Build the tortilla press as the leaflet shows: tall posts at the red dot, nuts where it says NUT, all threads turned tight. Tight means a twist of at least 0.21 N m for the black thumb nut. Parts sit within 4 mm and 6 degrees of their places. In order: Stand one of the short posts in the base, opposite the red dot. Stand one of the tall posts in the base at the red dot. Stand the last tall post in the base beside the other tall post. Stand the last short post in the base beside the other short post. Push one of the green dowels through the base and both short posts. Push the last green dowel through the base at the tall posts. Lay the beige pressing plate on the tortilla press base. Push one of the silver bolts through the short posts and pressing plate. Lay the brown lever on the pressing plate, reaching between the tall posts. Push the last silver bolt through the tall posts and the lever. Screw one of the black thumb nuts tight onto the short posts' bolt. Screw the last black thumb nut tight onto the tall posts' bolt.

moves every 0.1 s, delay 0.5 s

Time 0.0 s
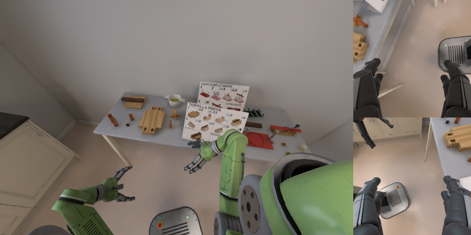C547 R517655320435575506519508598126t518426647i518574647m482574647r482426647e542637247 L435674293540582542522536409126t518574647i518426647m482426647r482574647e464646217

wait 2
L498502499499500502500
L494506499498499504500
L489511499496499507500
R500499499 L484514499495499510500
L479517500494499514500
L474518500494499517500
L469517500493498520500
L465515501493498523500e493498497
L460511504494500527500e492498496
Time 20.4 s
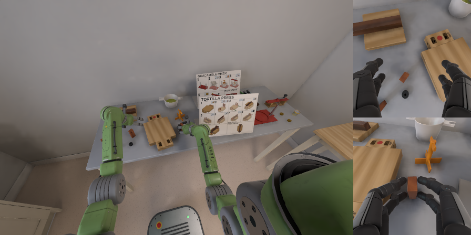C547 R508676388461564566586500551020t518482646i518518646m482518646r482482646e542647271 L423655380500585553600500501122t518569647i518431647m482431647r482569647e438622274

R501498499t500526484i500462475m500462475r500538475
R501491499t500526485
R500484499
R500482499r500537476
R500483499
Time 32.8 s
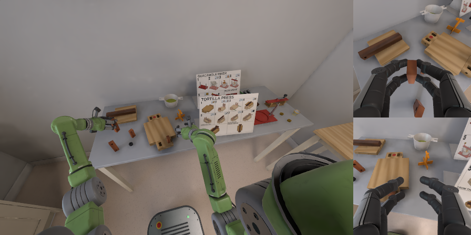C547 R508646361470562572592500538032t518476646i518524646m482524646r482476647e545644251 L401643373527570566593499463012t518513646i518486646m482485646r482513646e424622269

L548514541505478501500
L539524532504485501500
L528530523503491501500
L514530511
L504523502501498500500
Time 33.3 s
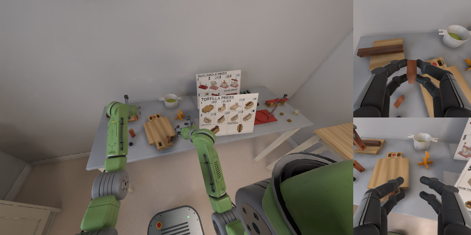C547 R508645361470562572593500538032t518476646i518524646m482524646r482476647e544644251 L428642398490569571599501514012t518513646i518486646m482485646r482513646e442621279

L498515498
L498505498
hold
hold
hold
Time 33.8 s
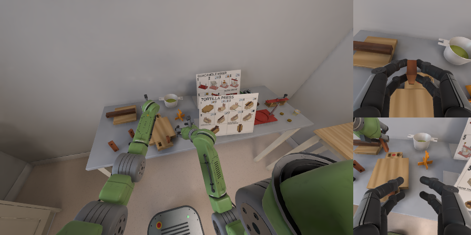C547 R508646361470562572592500538032t518476646i518524646m482524646r482476647e544644250 L446655413471565571593500538012t518513646i518486646m482485646r482513646e454617292

hold
L498499499
L497499498
hold
hold
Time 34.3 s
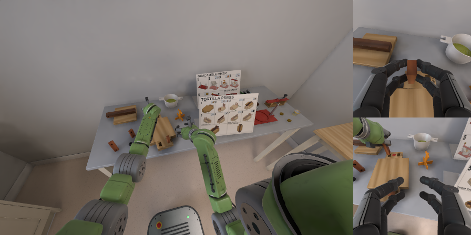C547 R508646361470562572592500538032t518476646i518524646m482524646r482476647e544644251 L446658413471564571592500538012t518513646i518486646m482485646r482513646e455617292

hold
L499501499502500498500
L498503498504499496500
L497504497504499495500
L497504497504499495500
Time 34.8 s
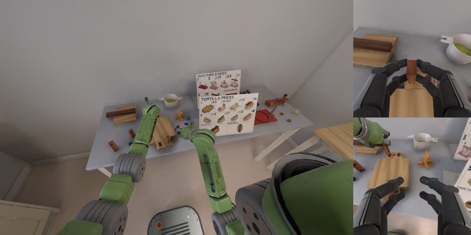C547 R508646361470562572592500538032t518476646i518524646m482524646r482476647e544644250 L445658413471564571592500538012t518513646i518486646m482485646r482513646e454617292

L498503498
L499504498
L500503499
L500503498
L499502498
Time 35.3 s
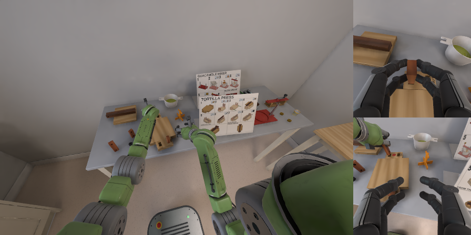C547 R508646361470562572592500538032t518476646i518524646m482524646r482476647e544644250 L445659413473563573592494539012t518513646i518486646m482485646r482513646e453619290

L499501497
L499500497
hold
L501501499497500502500
L502502501495500504500
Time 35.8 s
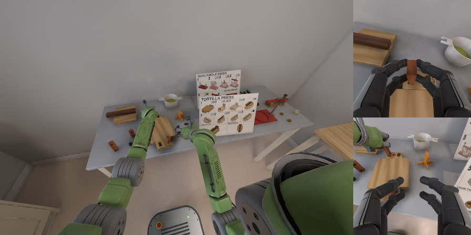C547 R508646361470562572592500538032t518476646i518524646m482524646r482476647e544644250 L444661413474562574591491539012t518513646i518486646m482485646r482513646e453621289

L503503503494500504500
L504504504494500504500
L503502502496500503500
hold
hold
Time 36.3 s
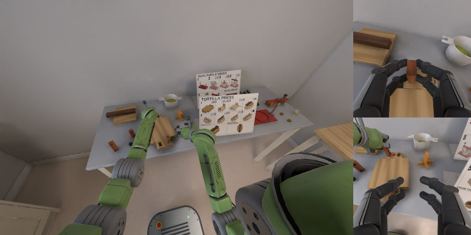C547 R508645361470562572592500538032t518476646i518524646m482524646r482476647e544644251 L444662412473563573592493539011t518513646i518486646m482485646r482513646e453620289

hold
hold
hold
L500498498
hold
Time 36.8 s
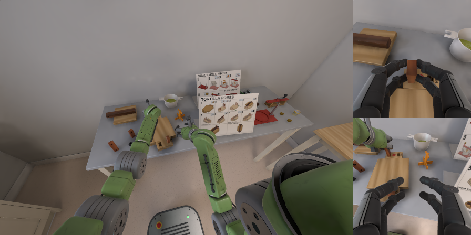C547 R508646361470562572592500538032t518476646i518524646m482524646r482476647e544644250 L445664414470566568592501540011t518513646i518486646m482485646r482513646e455616294

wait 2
L500503498
L500509498
L500512498i500534480m500533481r500466480
L500511499
L500507499
L500502498
hold
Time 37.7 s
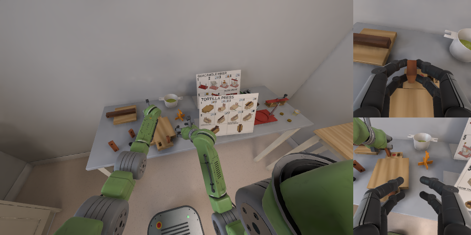C547 R508646361470562572592500538032t518476646i518524646m482524646r482476647e544644250 L446664414470566569592501540011t518513646i518486646m482485646r482513646e455616294

hold
Lt500482492i500526487m500526487r500474486
Lt500494498i500510497m500509497r500490497
Lt500501500i500499500m500499500r500501500
Lt500501500m500499500r500501500
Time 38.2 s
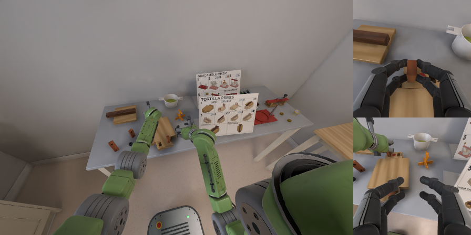C547 R508646361470562572592500538032t518476646i518524646m482524646r482476647e544644250 L446669414470566569592501540011t518513646i518486646m482485646r482513646e455617295

Lt500502500i500499500m500499500r500502500
Lt500502500i500499500m500499500r500502500
Lt500506500i500495500m500495500r500506500
Lt500506500i500494500m500494500r500507500
Li500495500m500496500
Lm500498500r500503500
hold
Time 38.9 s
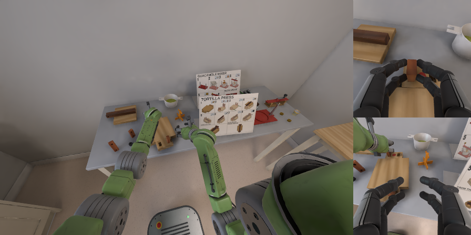C547 R508646361470562572592500538032t518476646i518524646m482524646r482476647e544644251 L446669414470566568592501540017t518516646i518483647m482483647r482516647e455617295

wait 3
L500497499
L500489497
L501479495
L502471493
L502466491
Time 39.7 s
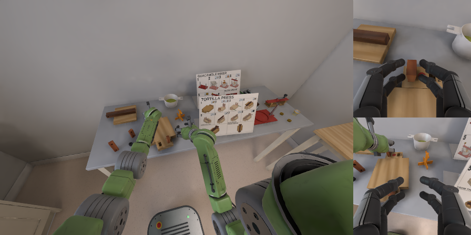C547 R508646361470562572592500538032t518476646i518524646m482524646r482476647e544644250 L446669414470566568592501540029t518522646i518477647m482478647r482522647e455617295

L498470488500501500500
L491478483500504500500
L479488473500509500500
L469496463500515500500
L459500454500523500500e471526452
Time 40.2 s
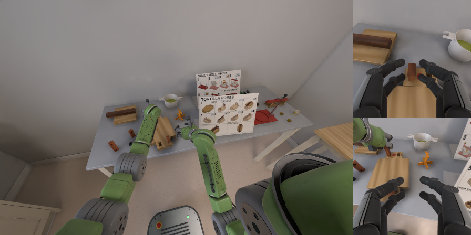C547 R508646361470562572592500538032t518476646i518524646m482524646r482476647e544644250 L446660412470566569592501540029t518522646i518477647m482478647r482522647e455617293

L454500449500529500500e469523451
L452500446501534500500e470516459
L453500447501536499500e470508472
L454500448501536499500
L454499449501536499500
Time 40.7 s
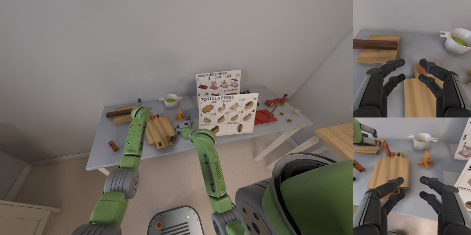C547 R508646361470562572592500538032t518476646i518524646m482524646r482476647e544644250 L437652399482566572597501524029t518522646i518477647m482478647r482522647e449623280

L453500449501535499500
L454500449500532499500
L458502453500527499500
L464502459500522499500
L473503469499515500500
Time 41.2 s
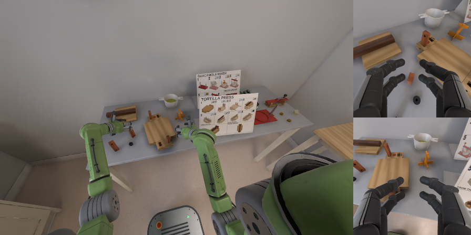C547 R508645361470562572592500538032t518476646i518524646m482524646r482476647e545644251 L415652372527565571593500464029t518522646i518477647m482478647r482522647e434630262

L483502479499508500500
L493501489499504500500
hold
hold
hold
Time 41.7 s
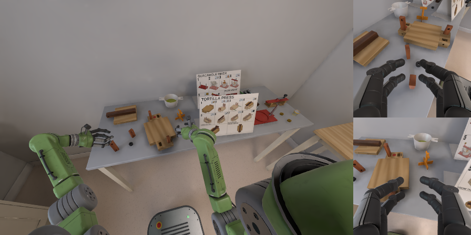C547 R508645361470562572592500538032t518476646i518524646m482524646r482476647e545644251 L394653347559564550564501423029t518522646i518477647m482478647r482522647e414621264

L500499499
hold
L500499499500499500500t500501500m500499500
L499500501
L499500501500499500500
hold
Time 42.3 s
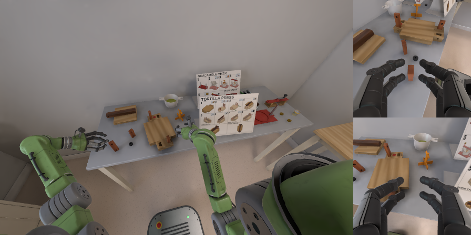C547 R508645361470562572592500538032t518476646i518524646m482524646r482476647e545644251 L391653344561564547561500421029t518522646i518477647m482478647r482522647e411619264

hold
hold
hold
hold
L502499499
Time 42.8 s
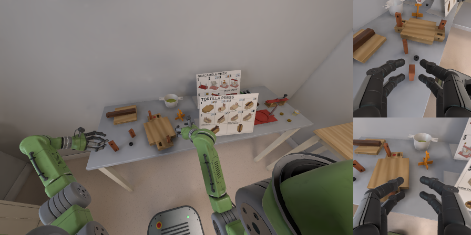C547 R508645361470562572592500538032t518476646i518524646m482524646r482476647e545644251 L391653345560564548562500422030t518523646i518477647m482477647r482522647e411619264

L502499500
L502499500
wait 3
L504505501500500501500
L507511504
L509518505
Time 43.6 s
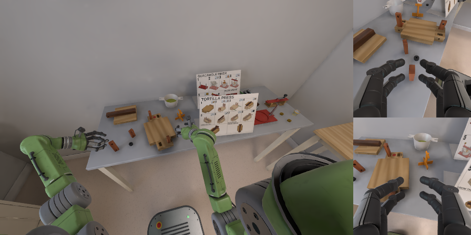C547 R508645361470562572592500538032t518476646i518524646m482524646r482476647e545644251 L391653345560564548562500422030t518523646i518477647m482477647r482522647e411619264

L508522505
L506524503
L504522501
L503519500
L502515500
L501507500
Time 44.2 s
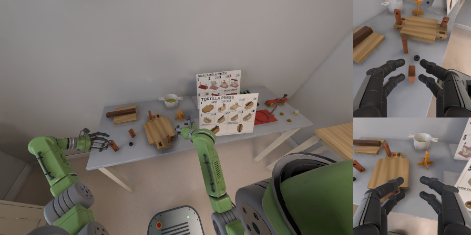C547 R508645361470562572592500538032t518476646i518524646m482524646r482476647e545644251 L393659346560565547562500422030t518523646i518477647m482477647r482522647e412621264

L501502499
hold
hold
Lt500495500i500506500m500506500r500494500
Lt500489500i500510500m500511500r500490500
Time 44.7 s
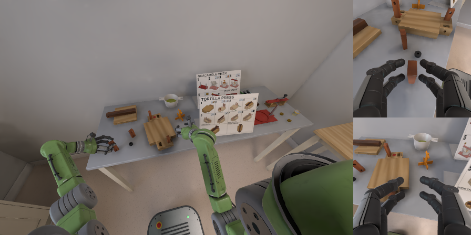C547 R508645361470562572592500538032t518476646i518524646m482524646r482476647e545644251 L395670348560564547562500422030t518523646i518477647m482477647r482522647e413625265

Lt500492498i500512497m500512497r500489497
Lt500499500i500502500m500502500r500499500
Lt500495498i500508497m500508497r500493497
Lt500482493i500524489m500524489r500475489
Lt500470484i500539476m500539476r500460476
Lt500469481i500542471m500542471r500457471
L501495499t500470482i500542471m500542471
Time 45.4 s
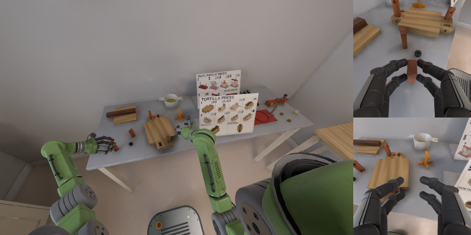C547 R508645361470562572592500538032t518476646i518524646m482524646r482476647e545644251 L395670348560565548562500422015t518516646i518485646m482485646r482515646e413626265

L501487499r500459472
L501482499
L501482499
L501486499
L501492499
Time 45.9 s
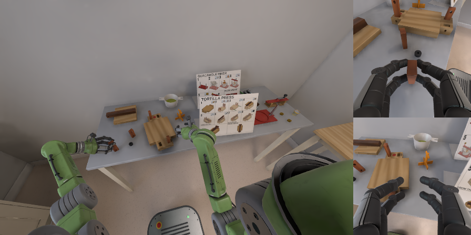C547 R508645361470562572592500538032t518476646i518524646m482524646r482476647e545644251 L395670348560565548562500422011t518513645i518486646m482486646r482513645e413626265

hold
hold
hold
L508492495500498500500
L517485491499495501500
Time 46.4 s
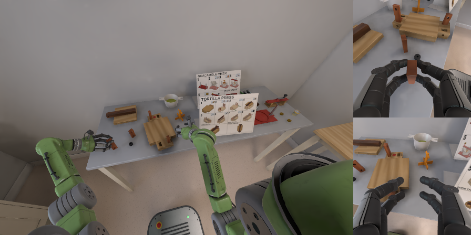C547 R508645361470562572592500538032t518476646i518524646m482524646r482476647e545644251 L395663348560565548562500422011t518513645i518486646m482486646r482513645e414623265

L531479492497490502500e531511479
L544475499496484503500e540513476
L554477514495477503500e543511477
L557483529495473503500e539508483
Re500500501 L556490540497471502500e531508493
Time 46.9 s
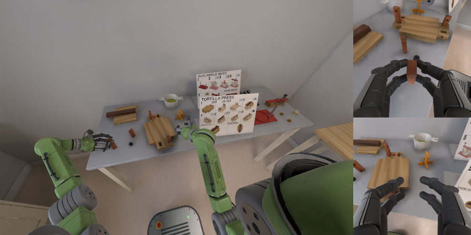C547 R508645361470562572592500538032t518476646i518524646m482524646r482476647e545644251 L397660346559565549564500423011t518513645i518486646m482486646r482513645e415623263

L552495546499470502500
L549498550500470501500
L547499551502471501500
L546500553503473501500
L545500555504474501500
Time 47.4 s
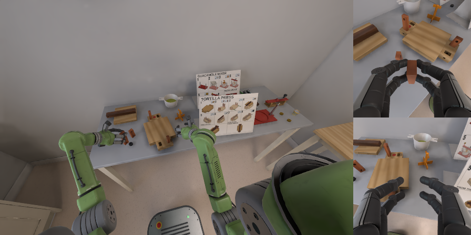C547 R508645361470562572592500538032t518476646i518524646m482524646r482476647e544644252 L420650354534572560588499452011t518513645i518486646m482486646r482513645e434628253

L541500557505476501500
L536499560506478501500
L528499561505483501500
L520500559504487501500
L512505548503491501500
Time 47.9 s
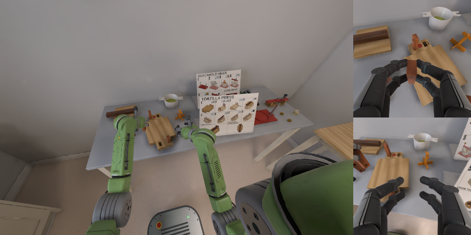C547 R508645361470562572593500538032t518476646i518524646m482524646r482476647e545644251 L444650381498572569600501502011t518513645i518486646m482486646r482513645e446628262

L508510535503494500500
L503516517
L500517505
L497513499500500500500
hold
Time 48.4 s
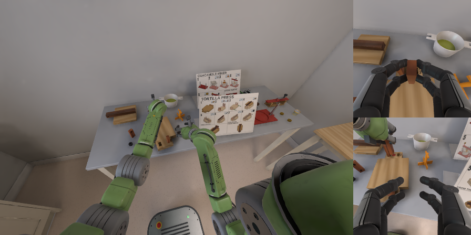C547 R508645361470562572593500538032t518476646i518524646m482524646r482476647e544644251 L459650412474566570594501534011t518513645i518486646m482486646r482513645e458616289

hold
hold
hold
hold
hold
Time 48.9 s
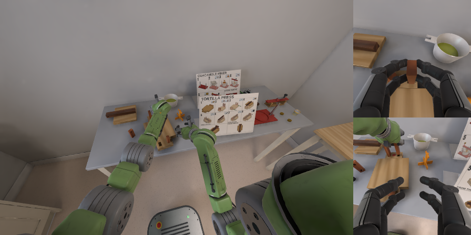C547 R508645361470562572592500538032t518476646i518524646m482524646r482476647e544644250 L460657419471565571593500538011t518513645i518486646m482486646r482513645e462609299

L498499498
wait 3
L501501500501499504500
L502504500501498507500
L503505500502498508500
L503504500502498508500
